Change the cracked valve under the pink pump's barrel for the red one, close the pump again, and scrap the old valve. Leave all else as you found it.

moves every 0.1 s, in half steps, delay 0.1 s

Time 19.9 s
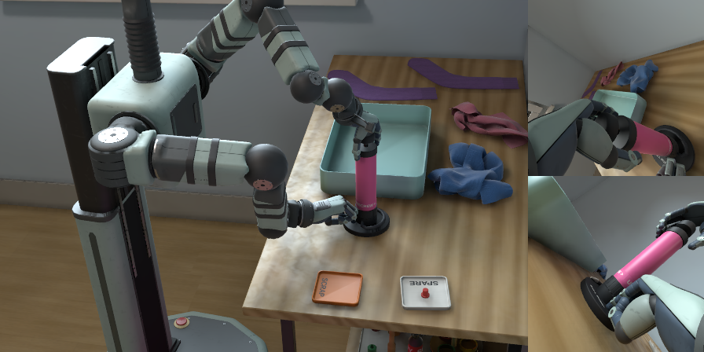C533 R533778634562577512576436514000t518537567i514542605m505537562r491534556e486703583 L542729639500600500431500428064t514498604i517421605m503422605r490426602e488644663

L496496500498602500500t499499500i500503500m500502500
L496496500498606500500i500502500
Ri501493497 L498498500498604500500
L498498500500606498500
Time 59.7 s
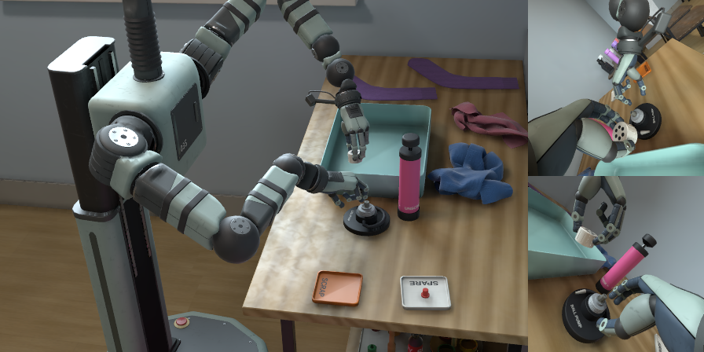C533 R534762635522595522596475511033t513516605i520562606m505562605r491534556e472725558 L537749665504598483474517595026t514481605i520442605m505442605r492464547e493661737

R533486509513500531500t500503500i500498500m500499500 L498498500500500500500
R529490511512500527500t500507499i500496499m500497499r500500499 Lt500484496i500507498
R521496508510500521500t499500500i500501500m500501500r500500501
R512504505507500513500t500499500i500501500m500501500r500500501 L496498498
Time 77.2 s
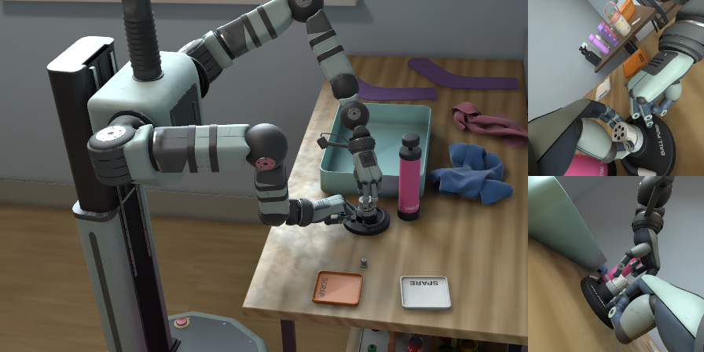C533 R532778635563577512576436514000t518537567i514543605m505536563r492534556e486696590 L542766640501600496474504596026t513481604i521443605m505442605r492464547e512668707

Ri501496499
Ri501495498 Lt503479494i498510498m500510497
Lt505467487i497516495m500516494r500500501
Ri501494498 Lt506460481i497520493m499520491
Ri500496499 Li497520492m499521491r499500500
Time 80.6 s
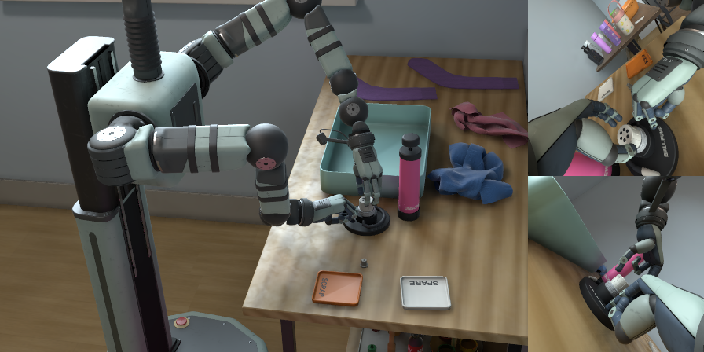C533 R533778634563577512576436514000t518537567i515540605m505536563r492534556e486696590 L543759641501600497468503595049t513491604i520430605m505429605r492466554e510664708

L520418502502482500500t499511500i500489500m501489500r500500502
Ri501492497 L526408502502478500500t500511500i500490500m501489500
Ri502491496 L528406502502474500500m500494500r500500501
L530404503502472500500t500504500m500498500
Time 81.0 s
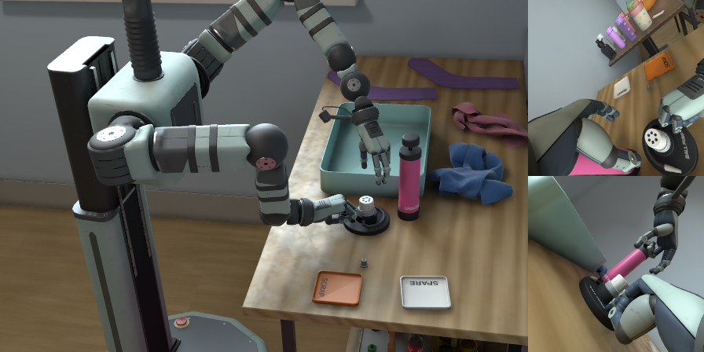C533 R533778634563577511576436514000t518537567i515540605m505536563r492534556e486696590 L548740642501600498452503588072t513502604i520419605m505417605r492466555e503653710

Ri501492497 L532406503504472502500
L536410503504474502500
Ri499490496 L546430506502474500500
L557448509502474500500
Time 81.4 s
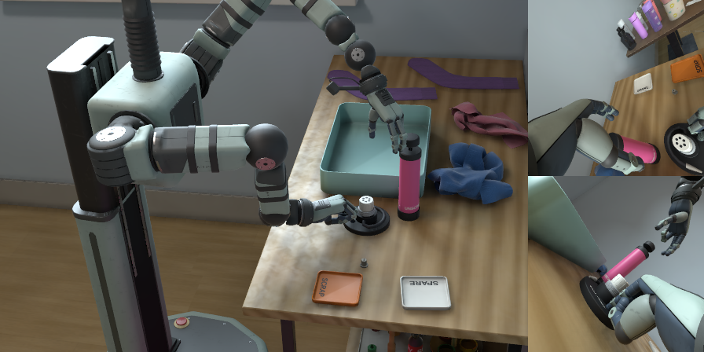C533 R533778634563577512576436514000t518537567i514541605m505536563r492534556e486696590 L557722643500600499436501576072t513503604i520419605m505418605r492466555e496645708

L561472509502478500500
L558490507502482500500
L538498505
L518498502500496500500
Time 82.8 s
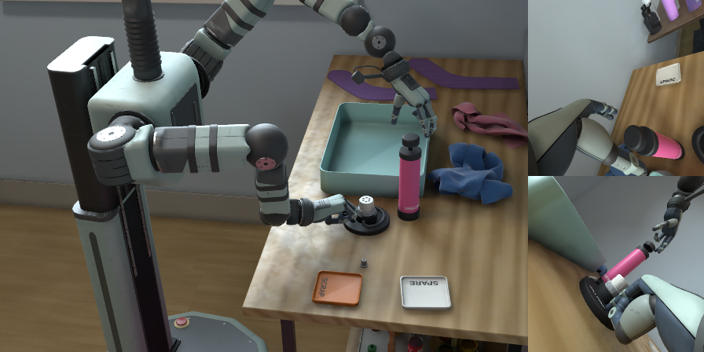C533 R533778634563577512576436514000t518537567i514541605m505536563r492534556e486696590 L568720645500600500427500569081t513509604i518412605m504413606r490450597e499646703

Ri501492497 Lr500465506
Ri501493498 Lr500481498
hold
Ri502489496 L498502498
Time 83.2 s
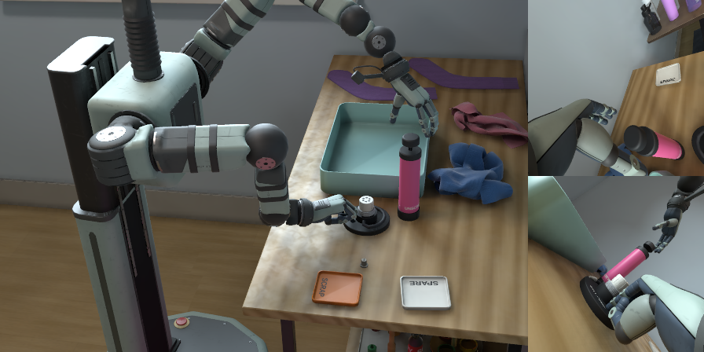C533 R533778634563577512576436514000t518537567i514542605m505536563r492534556e486696590 L568720645500600500427500569081t513510603i518413605m504410606r490411602e499646703

L498506498
L498516498500502502500
L498528500
Ri502490496 L498538500500502500500
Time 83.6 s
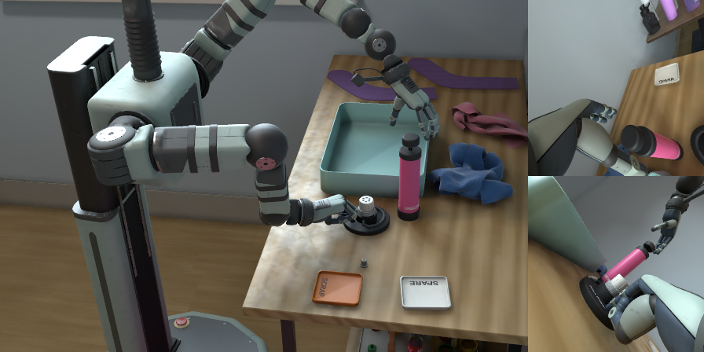C533 R533778634563577512576436514000t518537567i514540605m505536563r492534556e486696590 L568723645499600500428500569081t513510603i518413605m504410606r490410602e500647703

L498544500500502500500e520526504
L498546498498502500500t500492501i500503500m500504499r500503500
L498544500498502500500t500490501i500504500m500505499r500505500
L498534500500504500500t500491501i500503500m500504500
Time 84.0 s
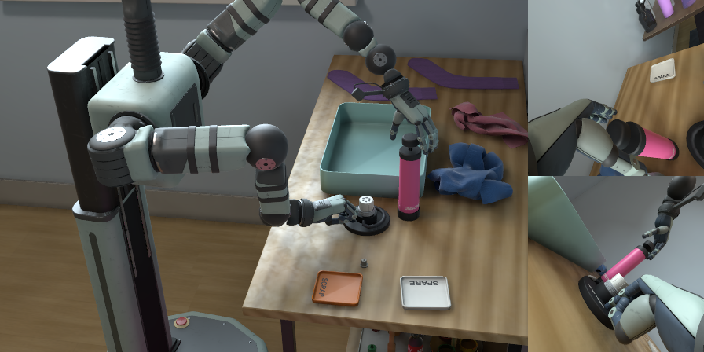C533 R533778634563577511576436514000t518537567i517540605m505536563r492534556e486696590 L568733645500600499429500570076t513505604i518418606m504414605r490413602e504652704

L498522500t500493500i500500499m500505500r500505500
L498510500t500494500m500506500r500505500
Ri499491496 Lt500494500i500497498m500505500r500505500
L498500500500498500500t500493500i500492498m500506500r500505500
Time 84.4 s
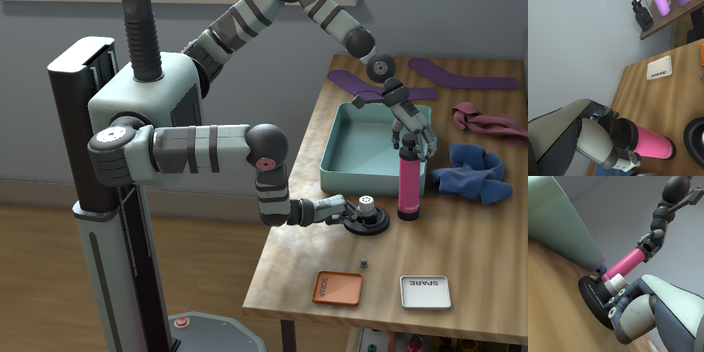C533 R533778634563577512576436514000t518537567i516540605m505536563r492534556e486696590 L568736645499600500430500571064t513497604i517421607m504420605r490419602e505653703

Lt500493500m500506500r500505500
L500500498500498500500t500494500r500505500
Lt500495500m500505500r500505500
L500498498500498500500t500495500m500505500r500505500
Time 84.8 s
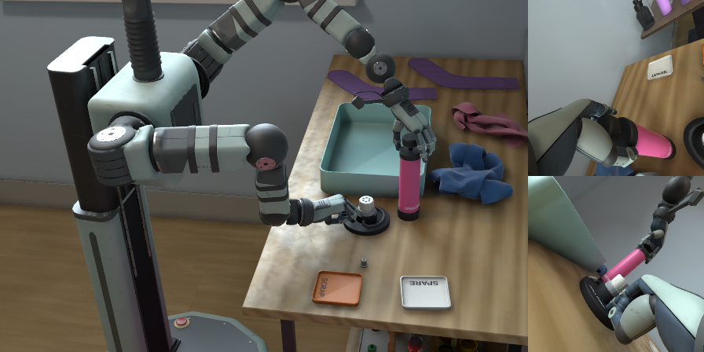C533 R533778634563577512576436514000t518537567i514540605m505536563r492534556e486696590 L568736645499600500429500570058t513490604i517413605m504426605r490425602e505653703

L498498498m500505500r500505500
L498498498500498500500t500501500m500505500r500505500
L498500500500496500500t500496500i500503501m500501500r500498500
L498498500t501484498i500510503m500504500
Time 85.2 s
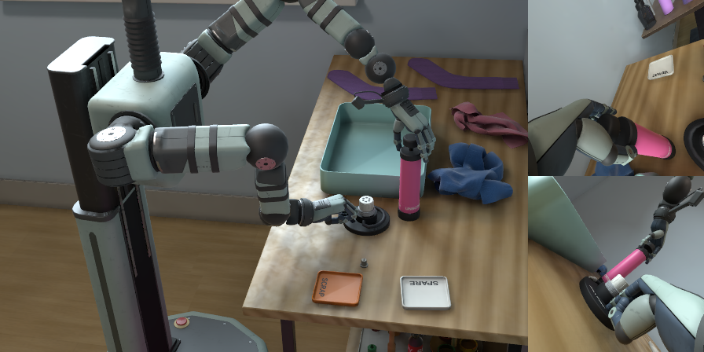C533 R533778634563577512576436514000t518537567i514540605m505536563r492534556e486696590 L568736645499600500427500569055t513489604i517414605m504429605r490428602e505653703

L498494498t502472494i500516503m500506499
L498486498t502473493i500515502m500509498
L496472498500496498500t501477493i500512501m500516497
L490456497500490498500m501518497r500502500
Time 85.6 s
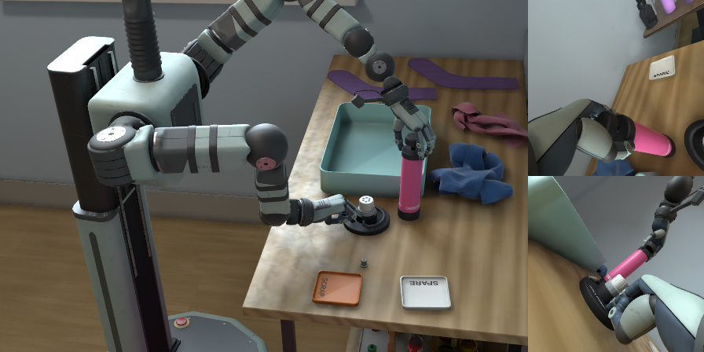C533 R533778634563577512576436514000t518537567i514540605m505536563r492534556e486696590 L567732645500600500426500567044t514481604i518424607m503425605r490426602e503652703

L480444494500484500500t500478493i500510500m501519497r500503500
L470444493502476500500m501518497
L462448493502468500500i499508500
L457454490500464500500
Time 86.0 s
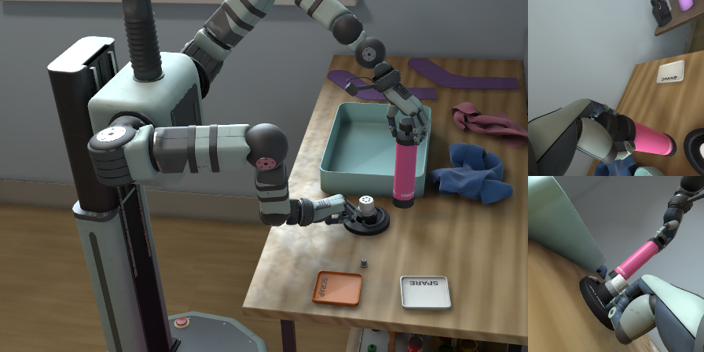C533 R533778634563577512576436514000t518537567i514540605m505536563r492534556e486696590 L561721644500600500414500551044t514482604i517425607m503426606r490429602e496643702

L457458490500464500500
L453466490500466502500
L449476490502464502500
Ri502490495 L445488491502464500500
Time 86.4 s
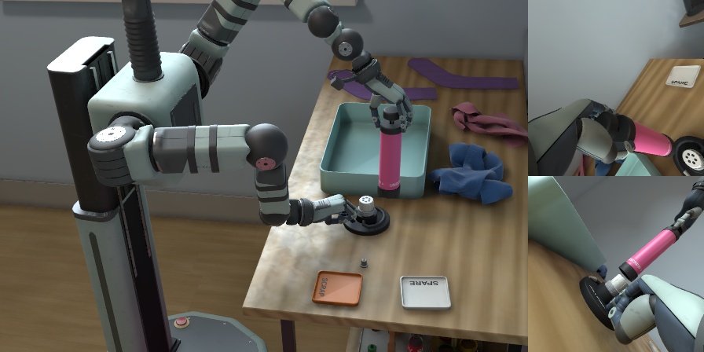C533 R533778634563577512576436514000t518537567i514541605m505536563r492534556e486696590 L551715642499600500404499527044t514482604i517425607m503426606r490429602e488636697

L443494489500466500500t499477493
L453500490500474500500
Ri503488495 L468506493500482500500
Ri502489495 L484512497500490502500
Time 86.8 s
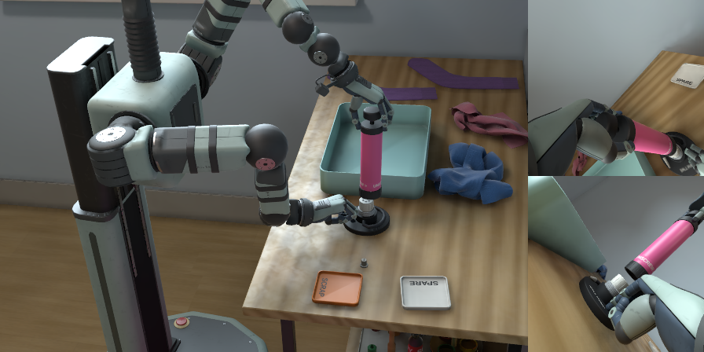C533 R533778634563577512576436514000t518537567i514541605m505536563r492534556e486696590 L543715640500600500401500511044t513482604i517425607m503426606r490429602e483633691

Ri502488495 L494512499
L498510500
L500506500
Ri500489495
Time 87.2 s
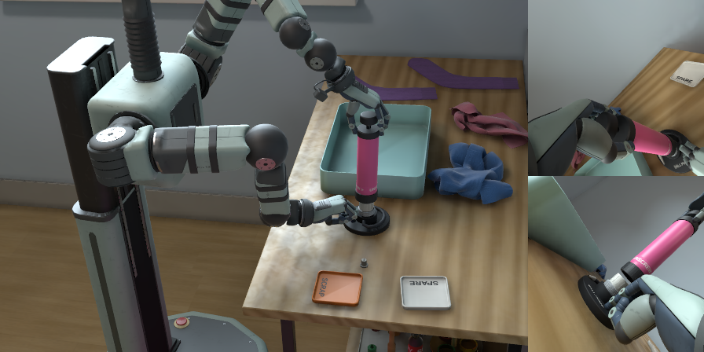C533 R533778634563577511576436513000t518537567i517541605m505536563r492534556e486696590 L542718640499600500400499509044t513482604i517425607m503426606r490429602e484633690

Ri500488495
hold
Lt498477493
hold
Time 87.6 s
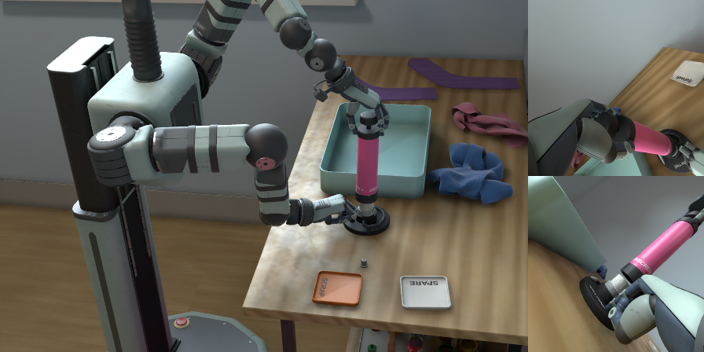C533 R533778634563577512576436514000t518537567i514539604m505536563r492534556e486696590 L542717640499600500400499509044t513482604i517425607m503426606r490429602e484633690

Ri502490496 L498500498
hold
Ri502491496 L496502500502500498500
L494506499502500496500
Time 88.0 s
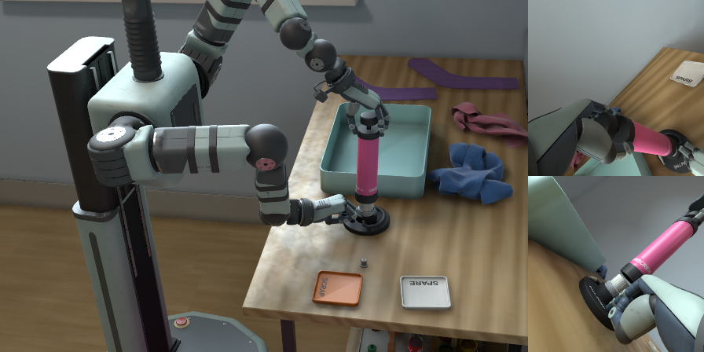C533 R533778634563577512576436514000t518537567i515539604m505536563r492534556e486696590 L542718640500600500400500509044t511482604i517425607m503425606r490429602e484633690

L492514499502500496500
Ri502490496 L492522501502500496500
L496526502
L498528500
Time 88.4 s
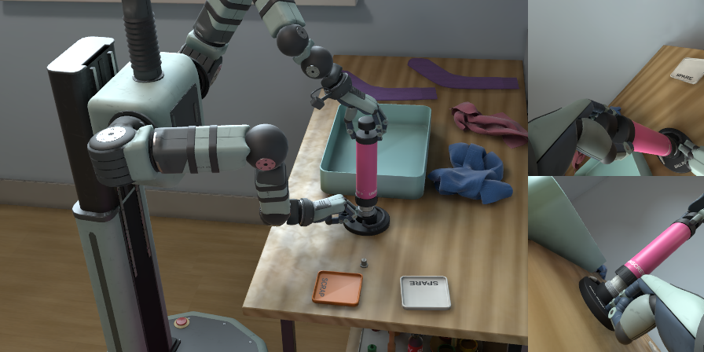C533 R533778634563577512576436514000t518537567i515539604m505536563r492534556e486696590 L541722640502600502400502509044t511482604i517425607m503425606r490429602e484634687

Ri501492496 L498524500
Ri501492496 L498516500t501477493
L498510500
Ri496493497 L500504500
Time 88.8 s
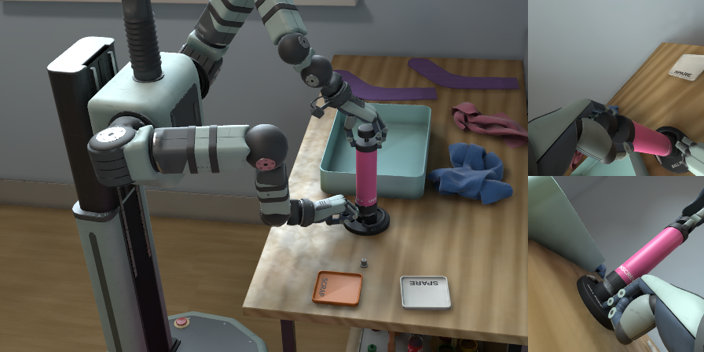C533 R533778634563577511575436513000t517537567i521537604m505536563r492534556e486696589 L541726640502600502400502510044t511482604i517426607m503426605r490429602e486635686

Ri495494497 L500502500
hold
hold
hold
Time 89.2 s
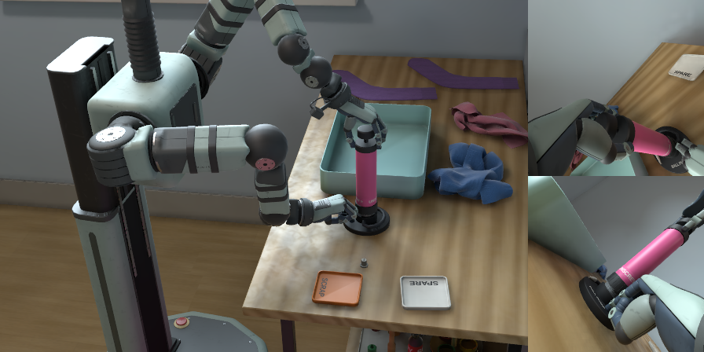C533 R533778635563577512576436514000t518537567i515539604m505536563r492534556e486696590 L541726640502600502400502509044t511482604i517426607m503426605r490429602e486635686

Ri501493497 L506498501498514504500t502478494i500506500m501515497
L512496501497534506500t501481495i500504500m501514498
L512496503498564504500t501482495i500502500m501515497e529520587
L506496501498590502500t500482496i500501500m501513498
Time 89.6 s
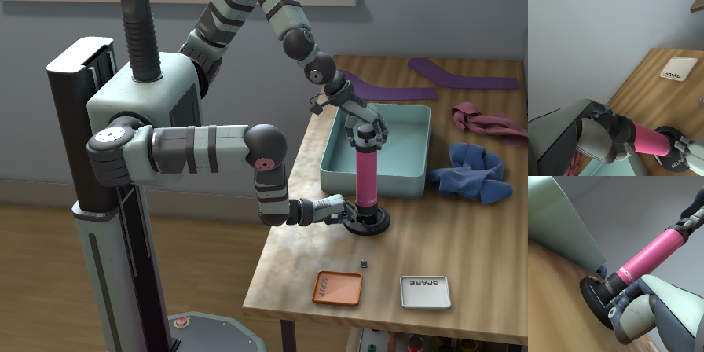C533 R533778634563577512576436514000t518537567i514541605m505536563r492534556e486696590 L541726640499600501409499541045t513485604i517427607m503428605r490429602e489637696

L504496500498604500500t499482496i500499500m501512498
Ri501491496 L502496498498610498500t499482496m501511498
L500496498498610498500t499482496m501510498
Ri502490495 L498496496498612500500t499483496i500501500m501509498
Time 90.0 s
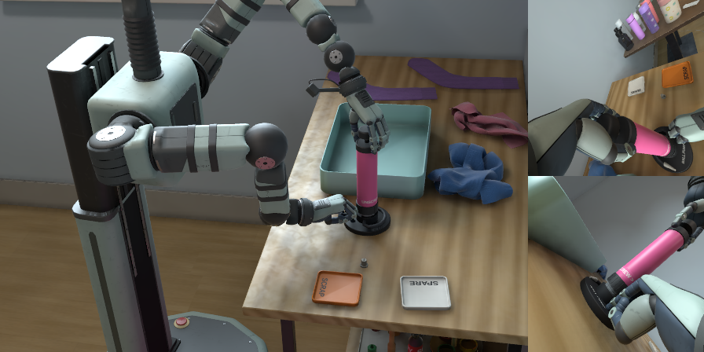C533 R533778635563577512576436514000t518537567i514541605m505536563r492534556e486696590 L541727641499600501456499590045t513485604i517426607m503428605r490429602e495645712

Ri501491496 L498496496498610500500
Ri500492496 L496496496498610500500t499485497m501510499
Ri500493497 L496496498498610500500
L496498500498612500500
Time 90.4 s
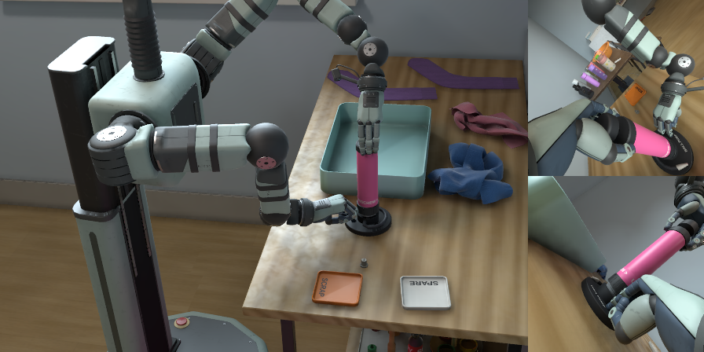C533 R533778634563577512576436514000t518537567i514543605m505536563r492534556e486696590 L542726641499600500532500595045t512485604i517426607m503427605r490429602e503651706

Ri502488495 L496500500498612500500
Ri502487495 L496500500500610500500
L496500500500612500500
Ri503487495 L496502500500612500500
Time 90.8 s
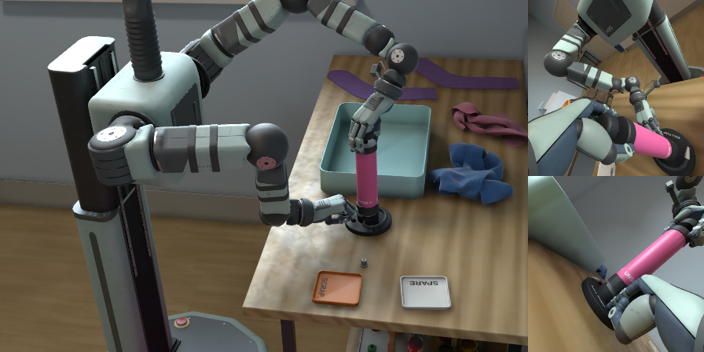C533 R533778634563577512576436514000t518537567i514542605m505536563r492534556e486696590 L542726641500600500590500543045t512485604i517426607m503427605r490429602e509658689

Ri502489496 L498502502500612500500
Ri503487495 L498502502500608500500e497530417
L496502502500596500500
L496502502502578502500t501488498m501508499
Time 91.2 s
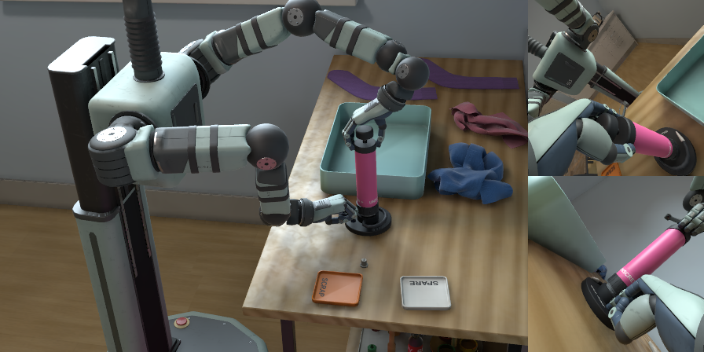C533 R533778634563577512576436514000t518537567i514540605m505536563r492534556e486696590 L543726641501600499595499470045t512485604i517426607m503428605r490429602e509663672

L498504504502546502500t500496500m500502500
L498504504t500501500i500499500m500499500
Lr500499500
L496502504500496500500i500498500m500498500r500498500
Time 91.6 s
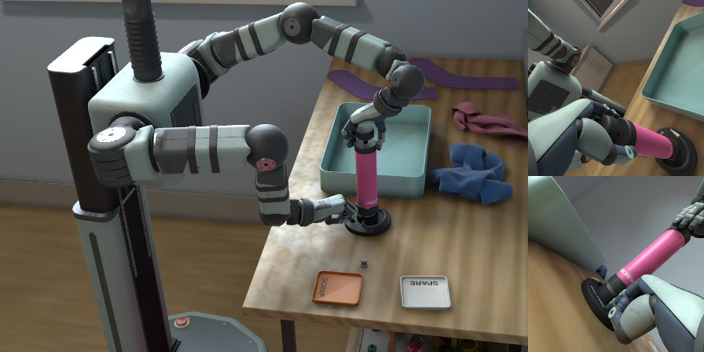C533 R533778634563577512576436514000t518537567i514540604m505536563r492534556e486696590 L543726641500600499587500451051t511491605i517426607m503428605r490429602e508665669

Ri502490496 L496500504502476500500t500497500i500498500m500498500
L494500503502452502500t500497500i500497500m500497500r500497500
L494500503500424502500t501496500i500498500m500498500r500497500
L494500503500402500500t502494500i500500501
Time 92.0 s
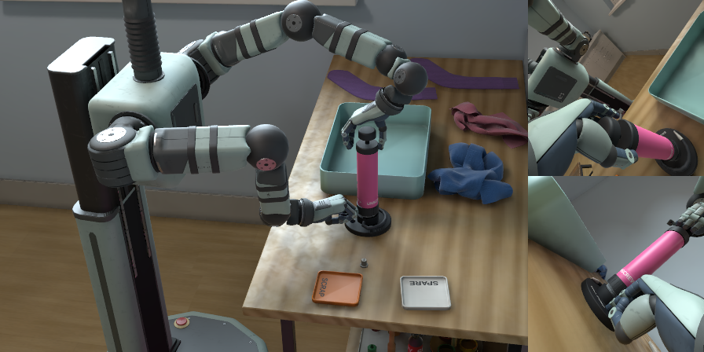C533 R533778634563577512576436514000t518537567i515540604m505536563r492534556e486696590 L543726641500600499598500481057t510493604i517423607m503425605r490426602e509663675

L494498503502390500500t503493500i500502500
Ri502491496 L494498501502388502500t503493500i500503500
L496496500500388502500t503493500i500503500
L496496498500388500500i500502500
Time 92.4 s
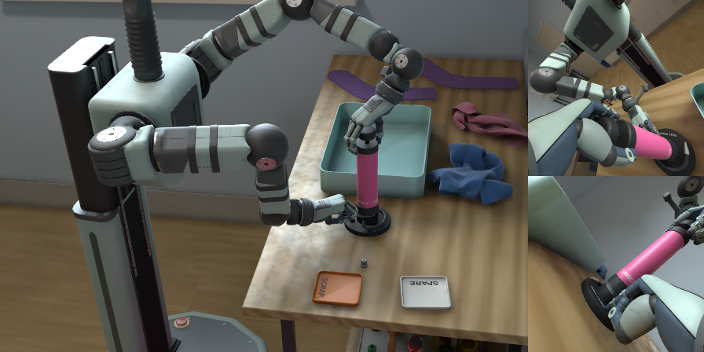C533 R533778634563577512576436514000t518537567i515539604m505536563r492534556e486696590 L542727641500600500582500558052t511490604i517426607m503425605r490424602e508657693

Ri502490496 L496496498500390500500t502495499i500503499
L496496496500390500500i500503499e469476584
L498498496500390500500i500503499
Ri501492496 L498498496500390500500
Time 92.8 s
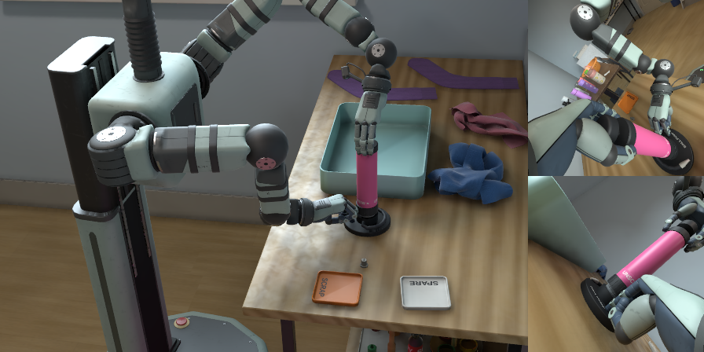C533 R533778634563577511576436514000t518537567i515538604m505536563r492534556e486696590 L541727641499600500515500599048t513487604i517428606m503425605r490424602e501651710

Ri501492496 L500498496500390500500t501498500i500503500
Ri500493496 L502498496500390500500t501499501
Ri496493496 L504500498500392500500
L504500498500392500500t500499500i499504500
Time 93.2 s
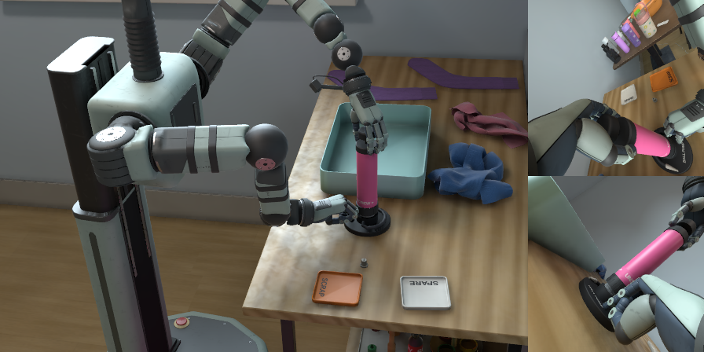C533 R532778635563577512576436514000t517537567i514540604m505536563r492534556e486696590 L541726640499600500432499573048t514487604i518428606m503425605r490424602e494644711

Ri500492496 L504502498502390500500t499500500
Ri500494497 L504502498502390500500
L504504500502388500500t498500500i498506500
Ri500494498 L504504502500388500500t499500500i499497499m500502500r500502500
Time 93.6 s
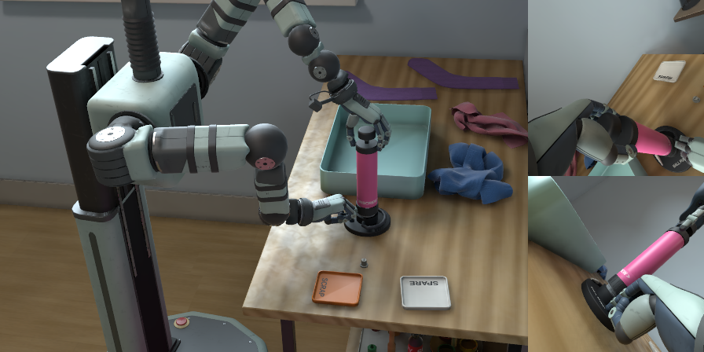C533 R532778635563577512576436514000t518537567i514540604m505536563r492534556e486696590 L542726640499600500401499512050t512489604i517429606m503425605r490424602e489637689

Ri499495498 L504502500500390500500t500501500i500495499m500505500r500505500e496520383
Ri500494498 L504502500500392500500i501494499
Ri501491496 L504502500500404500500t501500500m500505500r500505500
Ri502490496 L502502500500420500500t502500500m500505500r500505500
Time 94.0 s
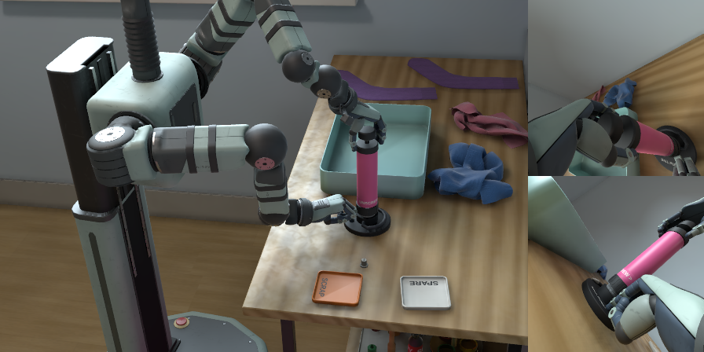C533 R532778635563577512576436514000t518537567i514540605m505536563r492534556e486696590 L543726640500600500420500439053t511492604i518424605m503430605r490429602e488642667

Ri501491496 L502502500500454500500m500505500r500505500
L502500500500482500500t502500500m500505500r500505500
Lm500505500r500505500
L500500502t501496500i500502500m500501499r499500500
